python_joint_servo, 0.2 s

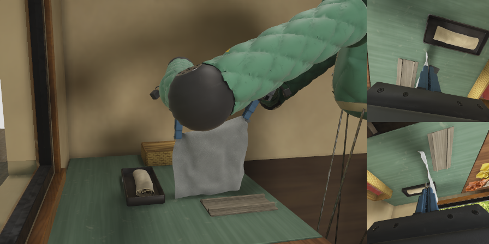R joints 49 26 -79 143 31 -100 60, 439 72 277, 38 30 -87, -62 79 0, 2. L joints 52 52 -66 122 64 -96 -78, 625 218 220, 3 2 -100, 61 -79 0, 3. Torso joints 824. Base. Camera 141 1219 467, 41 -89 -18, -91 -42 1
right.servo_j([0.848, 0.461, -1.377, 2.491, 0.548, -1.739, 1.049])
right.gripper.move(0.002)
left.servo_j([0.903, 0.904, -1.158, 2.132, 1.121, -1.668, -1.361])
left.gripper.move(0.003)
torso.move(0.824)
base.move(0.000, 0.000, 0.000)

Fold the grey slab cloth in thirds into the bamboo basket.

right.servo_j([0.841, 0.489, -1.372, 2.481, 0.569, -1.722, 1.031])
right.gripper.move(0.004)
left.servo_j([0.898, 0.884, -1.170, 2.110, 1.091, -1.661, -1.360])
left.gripper.move(0.004)
